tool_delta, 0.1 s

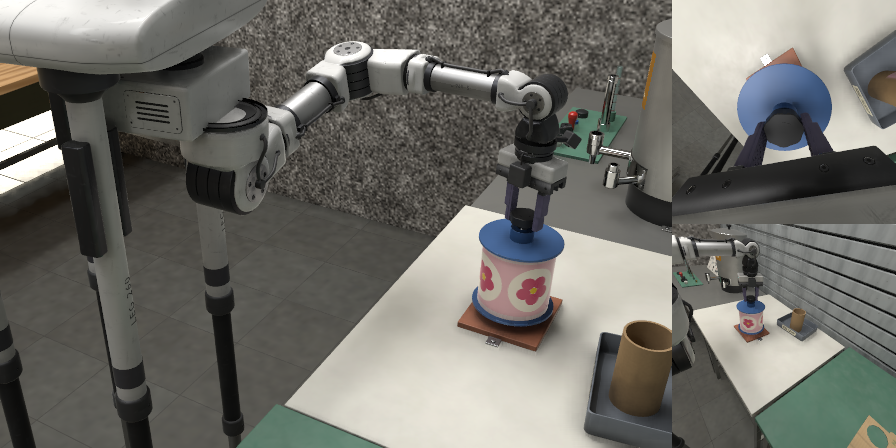R 334 656 1194, -1 100 0, 68 1 -73, 47. Base. Camera 867, 0 49 87, 100 0 0

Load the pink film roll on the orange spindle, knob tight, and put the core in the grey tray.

R500500500500500559491 B500500500
